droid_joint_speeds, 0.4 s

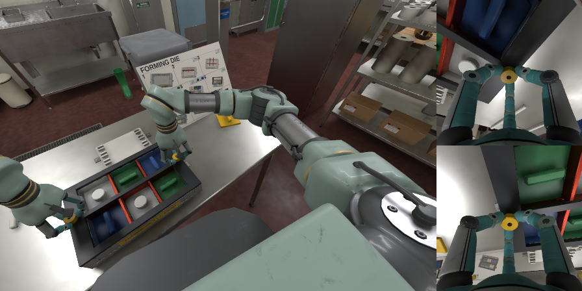R joints 74 22 -79 96 -145 119 151, 499 -71 82, 0 0 -100, 49 87 0, 23, tips 0 -19 145, 17 9 145, -18 9 145. L joints 100 52 -117 118 -118 83 -152, 428 268 83, 0 0 -100, -97 23 0, 23, tips 0 19 145, 18 -10 146, -17 -8 146. Torso joints 444. Base. Head -27 50. Camera 96 -34 595, 57 -29 -77, -45 -89 0

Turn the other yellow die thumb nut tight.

[0.00, 0.00, 0.00, 0.00, 0.00, 0.00, 0.00, 0.78, 0.000, -0.028, 0.009, 0.035, 0.014, 0.012, -0.035, 0.020, 0.014, 0.00, -0.01, 0.00, -0.01, 0.01, 0.00, -0.01, 0.78, 0.000, 0.025, 0.007, 0.035, -0.016, 0.012, -0.030, -0.013, 0.011, 0.000, 0.000, 0.000, 0.000, 0.00, 0.00]
